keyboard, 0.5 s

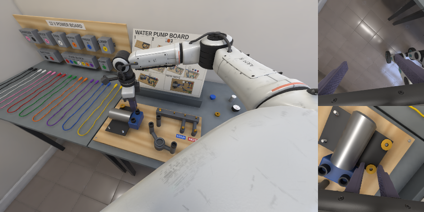R -129 460 385, 0 100 0, -12 0 99, 34. L -502 241 -104, 0 100 0, 83 0 56, 128. Base. Head -34 49. Camera 510, 0 76 66, 100 0 0

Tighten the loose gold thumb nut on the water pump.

R> q65
